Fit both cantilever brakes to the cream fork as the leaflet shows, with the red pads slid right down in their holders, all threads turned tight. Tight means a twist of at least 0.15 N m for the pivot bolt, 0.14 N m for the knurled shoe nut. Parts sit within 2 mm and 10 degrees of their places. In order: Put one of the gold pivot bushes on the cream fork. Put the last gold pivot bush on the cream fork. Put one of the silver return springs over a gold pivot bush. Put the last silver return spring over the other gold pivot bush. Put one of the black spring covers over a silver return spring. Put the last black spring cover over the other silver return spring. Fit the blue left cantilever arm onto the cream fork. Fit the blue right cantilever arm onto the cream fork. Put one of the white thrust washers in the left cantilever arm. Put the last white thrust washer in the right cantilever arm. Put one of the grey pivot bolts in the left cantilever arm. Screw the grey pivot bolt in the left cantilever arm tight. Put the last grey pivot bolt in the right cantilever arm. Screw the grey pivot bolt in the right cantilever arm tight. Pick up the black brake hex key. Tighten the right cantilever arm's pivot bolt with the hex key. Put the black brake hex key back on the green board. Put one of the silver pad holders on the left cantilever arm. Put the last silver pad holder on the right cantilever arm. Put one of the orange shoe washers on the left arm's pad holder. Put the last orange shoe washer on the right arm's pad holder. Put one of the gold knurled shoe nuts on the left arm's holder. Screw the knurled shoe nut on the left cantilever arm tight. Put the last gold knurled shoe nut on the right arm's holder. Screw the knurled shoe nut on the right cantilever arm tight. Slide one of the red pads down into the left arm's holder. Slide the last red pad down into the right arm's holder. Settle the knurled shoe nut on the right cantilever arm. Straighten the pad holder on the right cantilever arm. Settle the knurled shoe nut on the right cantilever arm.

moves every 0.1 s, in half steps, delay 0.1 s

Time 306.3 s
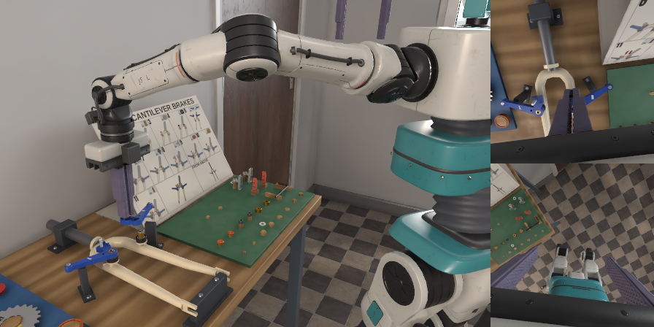C522 R581517520500600500594500534128e654464505 L436605425498600501549500587004e502515395

L506502495505500506500
L506502495504500508500
L505502494504500505500
L505502494504500505500
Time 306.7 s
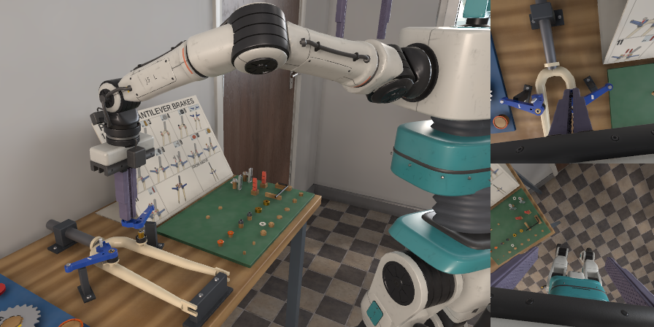C522 R581517520500600500594500534128e654464505 L437606423493600504549500587004e505511391

L506502495504500505500
L505502494502500507500
L505502496504500505500
L502502497
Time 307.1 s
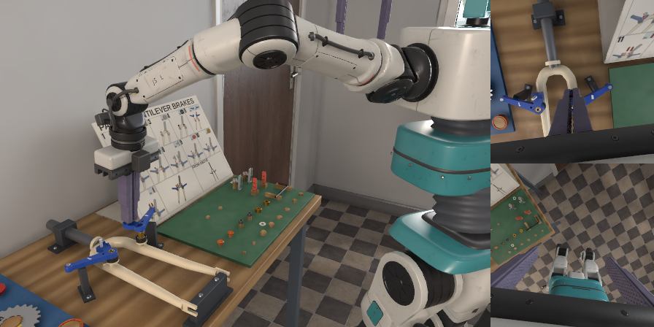C522 R581517520500600500594500534128e654464505 L438607422488599507549500587004e508508388

L501504498502500501500
L500504500
L500504500
L500504500
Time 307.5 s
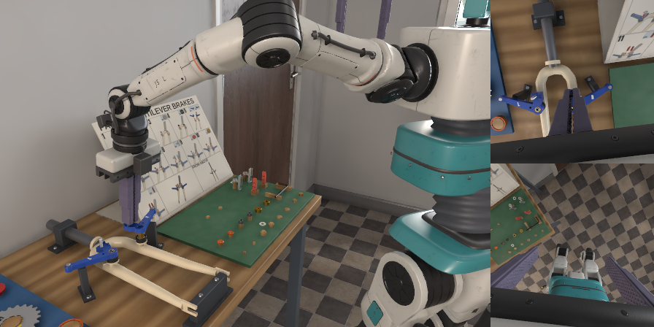C522 R581517520500600500594500534128e654464505 L438608422488599507549500587004e508508388

L499506502
L500508500
L500510500
L500514500
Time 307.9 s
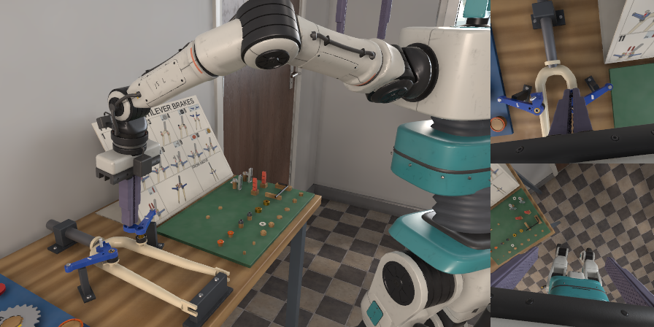C522 R582517520500600500594500534128e654464505 L438608422487599508549500587004e507509388

L500502500
L501498498
hold
hold
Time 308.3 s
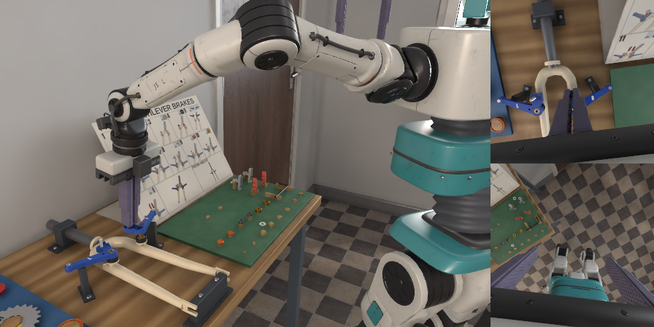C522 R581517520500600500594500534128e654464505 L438609422488599507549499587004e507509388

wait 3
L501502498
hold
L503506500
L503508500
L501510498
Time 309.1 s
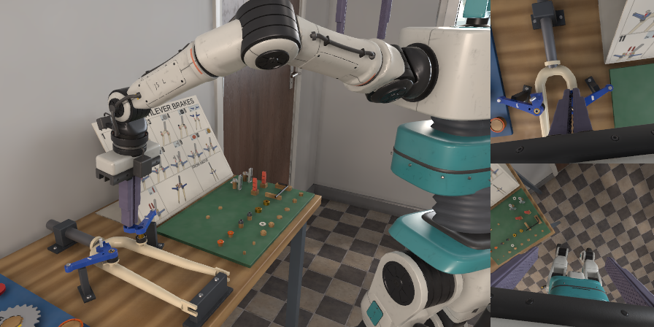C522 R581517520500600500594500534128e654464505 L438609422487599508549500587004e507509388

L501514498
L500500500500500500500
L501500498
L501500498
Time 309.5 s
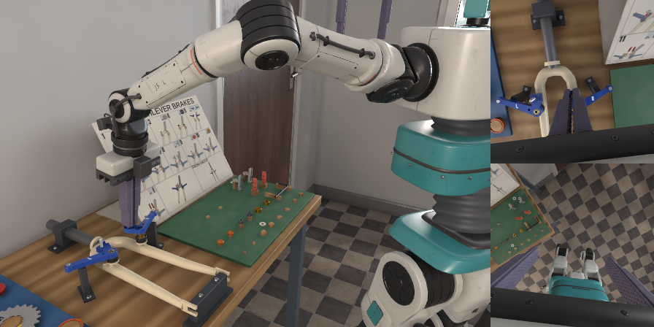C522 R581517520500600500594500534128e654464505 L438609422487599508549500587004e508509388

hold
L501500498498500499500
hold
L501500498
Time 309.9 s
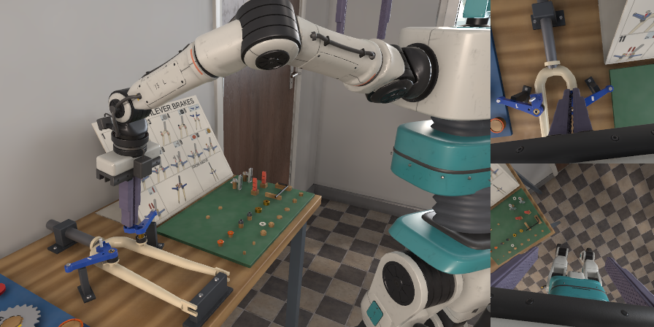C522 R581517520500600500594500534128e654464505 L438609422487599508549500587004e507509388

L502488497
L501474498
L491476508
L481488519
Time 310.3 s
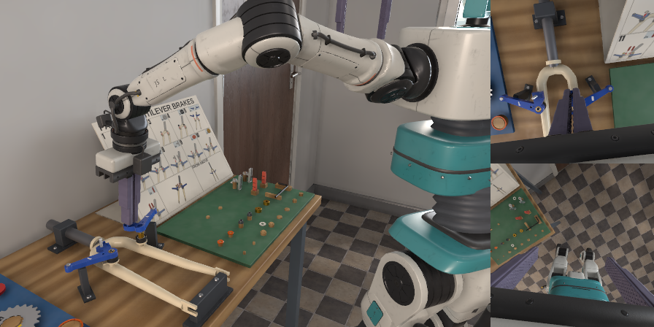C522 R581517520500600500594500534128e654464505 L438606421488599507549500587004e508508387

L484496515
hold
L499498502
hold
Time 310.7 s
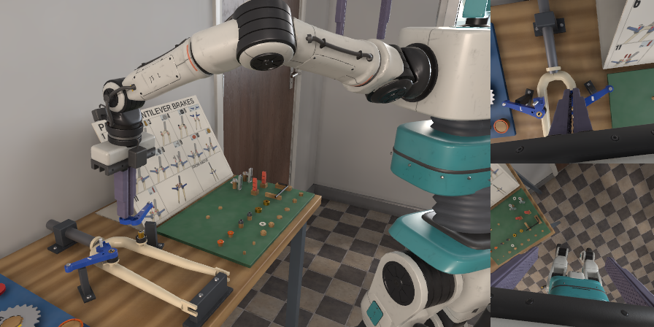C522 R581517520500600500594500534128e654464505 L435605424488599507549500587004e506509389

hold
hold
L501500498
L502502497502498504500
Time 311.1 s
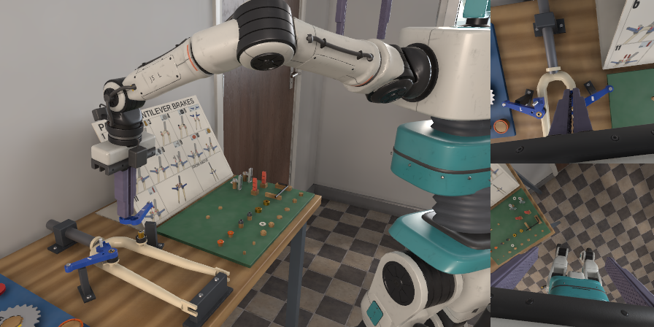C522 R581517520500600500594500534128e654464505 L435605424488599507549500587004e506509389

L504504495502498507500
L506504495504500508500
L506502495505500506500
L506502495504498505500
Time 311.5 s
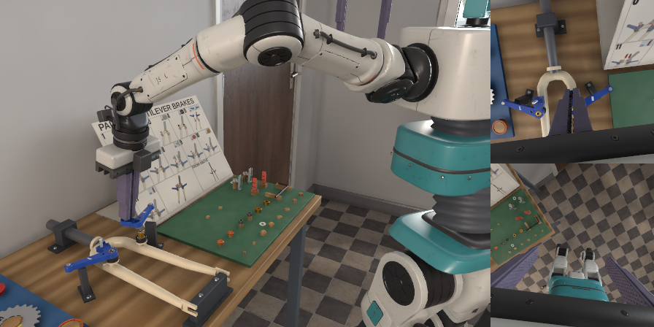C522 R581517520500600500594500534128e654464505 L436606423483598510548500587004e509508387

L507504498504498505500
L506504495504498508500
L505502494504498508500
L506504495504498505500
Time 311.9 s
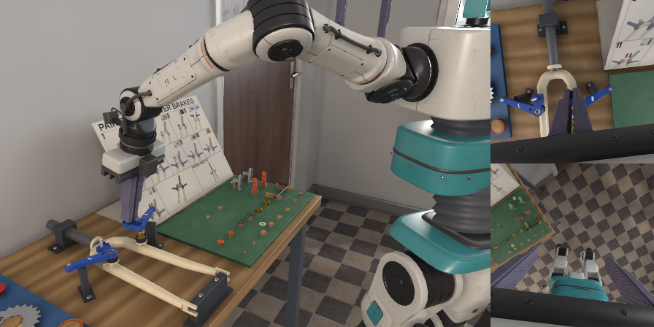C522 R581517520500600500594500534128e654464505 L438606422477596512547500588004e512505384

L504504498504500505500
L501504498
L500504500
L500504500
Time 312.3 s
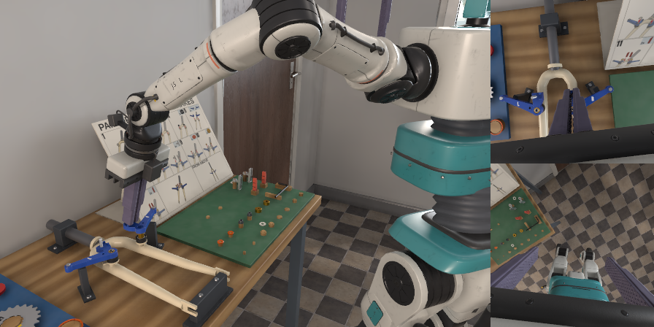C522 R581517520500600500594500534128e654464505 L438607422474596514547500588004e513505383

L500504500
L500504500
L500506500
L501508498
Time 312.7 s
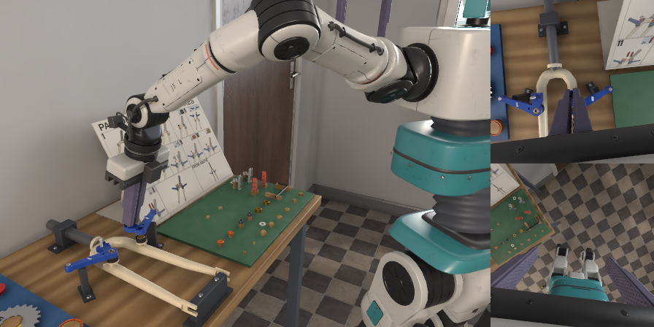C522 R581517520500600500594500534128e654464505 L438608422474596514547500588004e513505383

L501514498
L500500500
hold
hold
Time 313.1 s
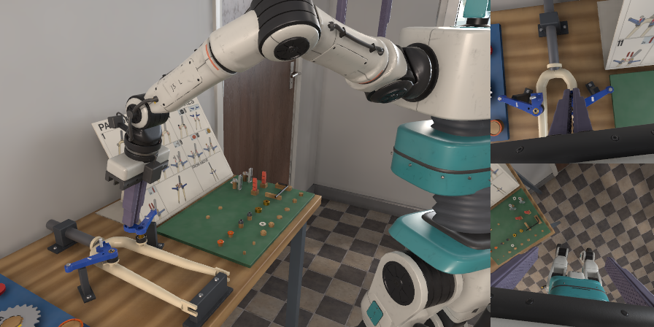C522 R581517520500600500594500534128e654464505 L438608422474596514547500588004e513505383

hold
hold
hold
L501488498
L500476500
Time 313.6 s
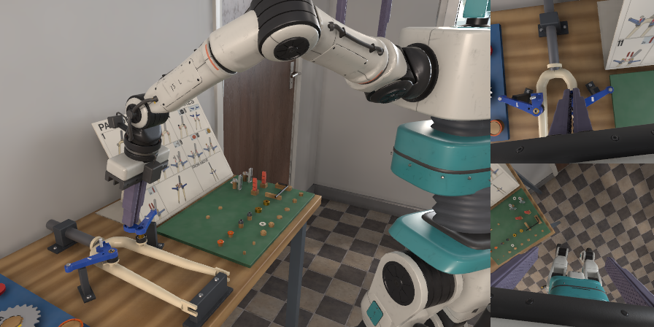C522 R581517520500600500594500534128e654464505 L438608422474596514547500588004e513505383

L488478506
L479490512
L486498509
hold
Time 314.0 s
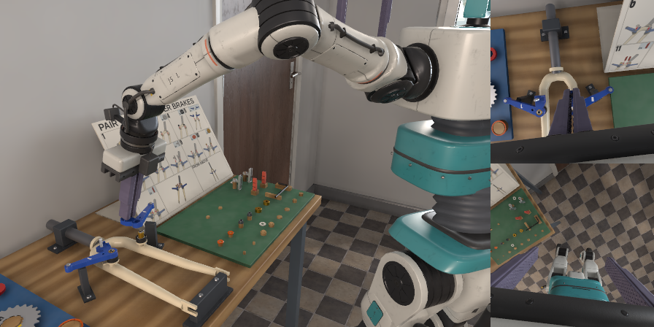C522 R581517520500600500594500534128e654464505 L436604423475596514547500588004e513505383

L500500500
hold
hold
L503502500500498503500
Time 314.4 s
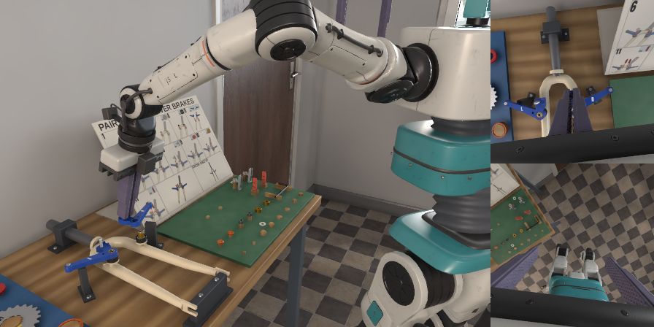C522 R581517520500600500594500534128e654464505 L435604423474596514547500588004e512505384

L507504498504498505500
L508504496504500505500
L505504496502500507500
L505506496502498507500
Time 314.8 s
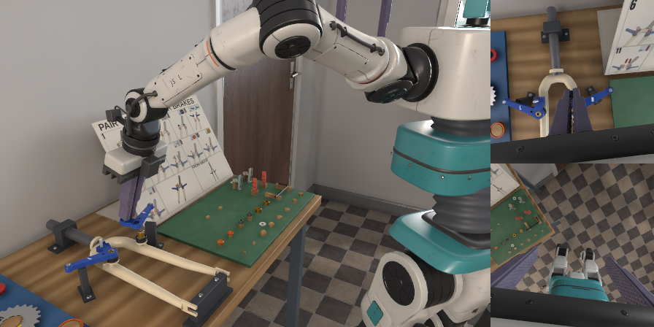C522 R581517520500600500594500534128e654464505 L436605423471594516546500589004e514504382

L507506498504498505500
L506504495502498504500
L505504496502500504500
L503506500
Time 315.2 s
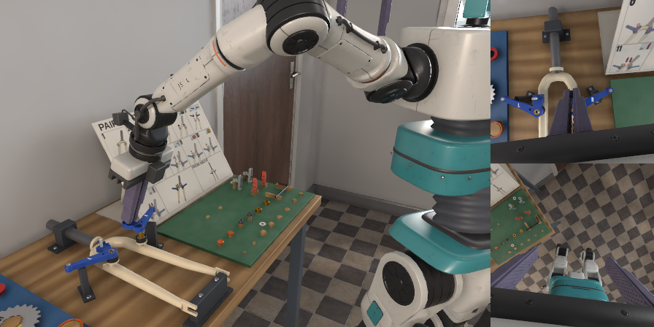C522 R581517520500600500594500534128e654464505 L438606422466593517545500589004e516503381

L502506501502500501500
L500504500
L500504500
L500506500
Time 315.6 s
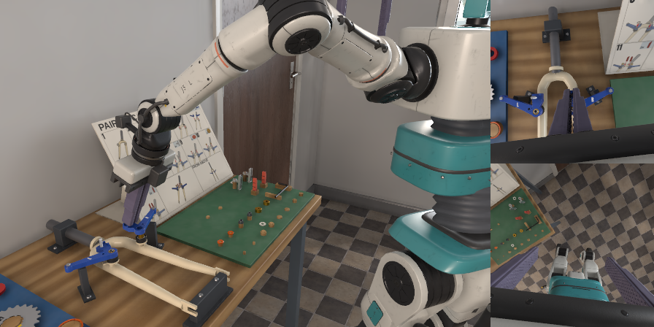C522 R581517520500600500594500534128e654464505 L438607422466592518545500589004e516503381

L500508500
L500512500
L501516498
L501500498
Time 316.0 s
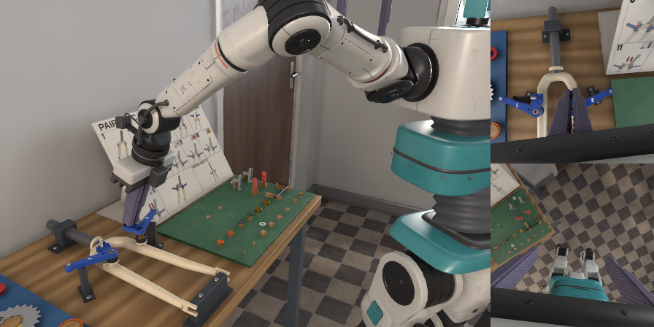C522 R582517520500600500594500534128e654464505 L438608422465592518545500589004e516503381

hold
hold
hold
hold
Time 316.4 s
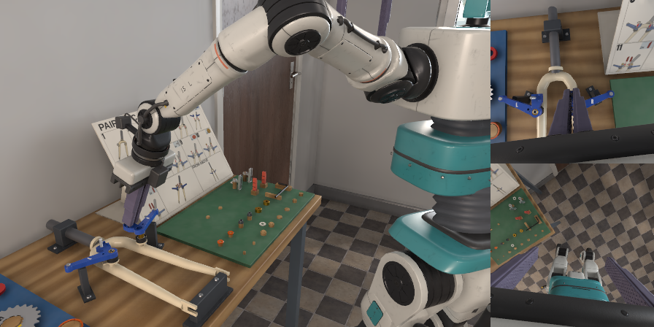C522 R581517520500600500594500534128e654464505 L438608422466592518545499589004e516503381

hold
L500488497
L498476499
L494480508
L489490514
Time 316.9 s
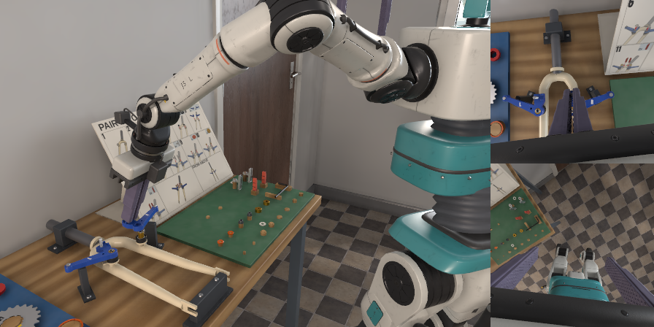C522 R581517520500600500594500534128e654464505 L438605422466592518545500589004e517502380

hold
L496500505
hold
hold
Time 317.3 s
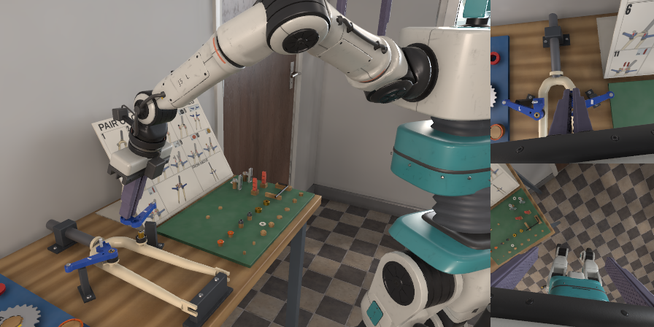C522 R581517520500600500594500534128e654464505 L436604424466592518545500589004e516503381

L500500500
L500502497502496504500
L502504497503494510500
L505506496503494510500
L502504497504492508500
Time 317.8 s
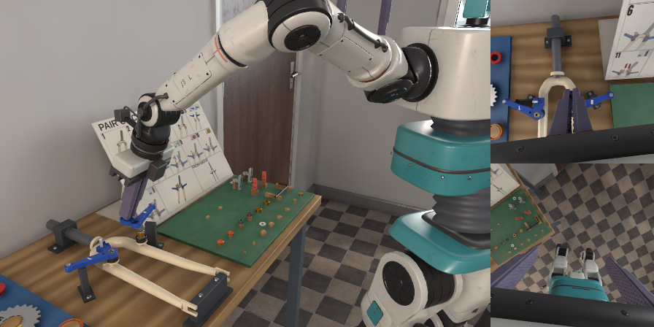C522 R581517520500600500594500534128e654464505 L436605423462591518543500590004e516501381

L502504497504492508500
L504506498503494510500
L502506497503494510500e498480516
L504504498504494508500
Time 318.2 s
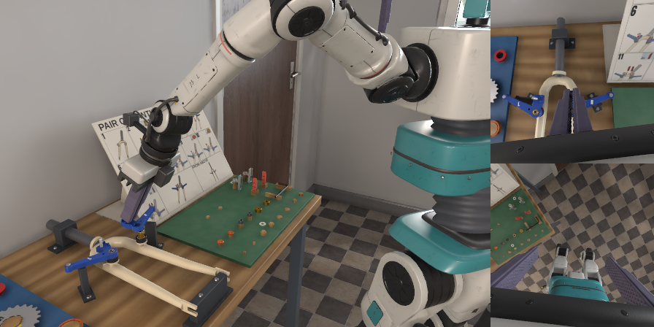C522 R581517520500600500594500534128e654464505 L437606423455587518538501593004e517497384

L504504501504496505500e500496503
L503506500
L500508500
L500500500
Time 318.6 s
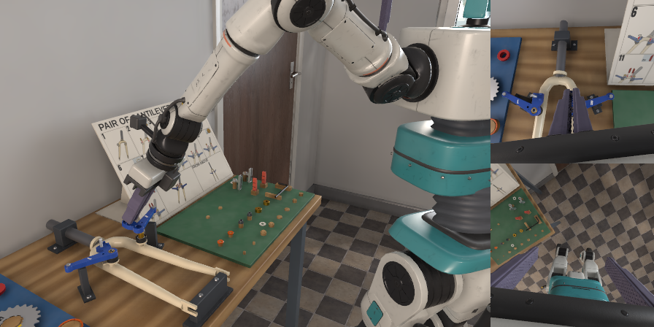C522 R582517520500600500594500534128e654464505 L437606423450585519535500594004e517495385

hold
hold
hold
hold
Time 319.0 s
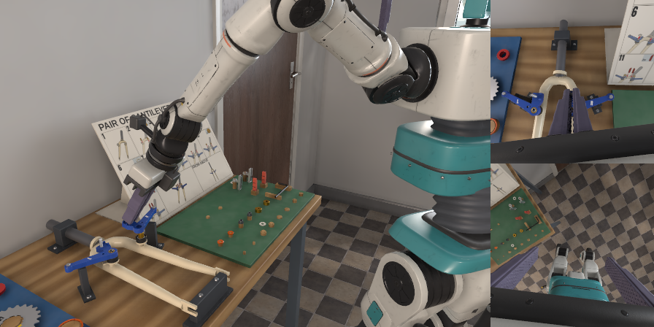C522 R581517520500600500594500534128e654464505 L438606423451585518535500594004e517495385

hold
L500490500
L502480504
L517486520
L532500541
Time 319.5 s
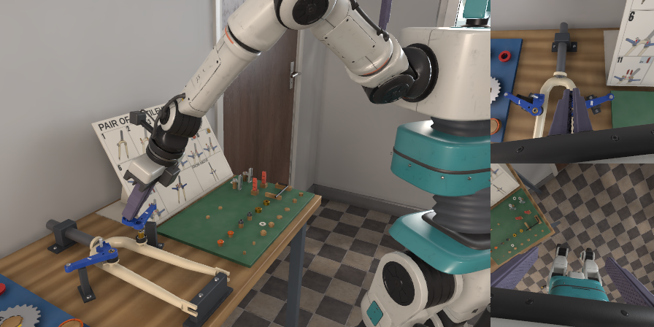C522 R581517520500600500594500534128e654464505 L439604424451585518535500594004e518493385

L545514560
L556528576
L560536584
L558542583
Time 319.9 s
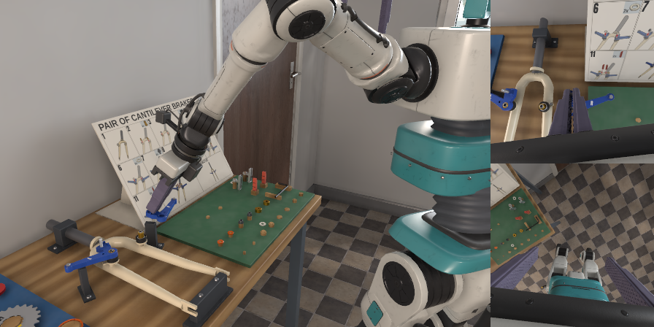C522 R581517520500600500594500534128e654464505 L449608438451585518535500594004e517498382

L554546575
L546548562
L529542541
L516534522
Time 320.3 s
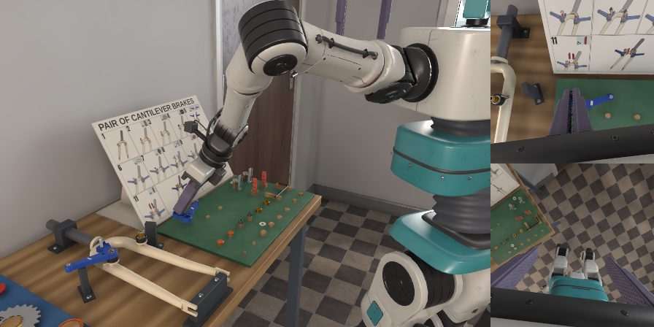C522 R581517520500600500594500534128e654464505 L460619454450585518535500594004e508513386

L507520508
L502506501
hold
hold
hold
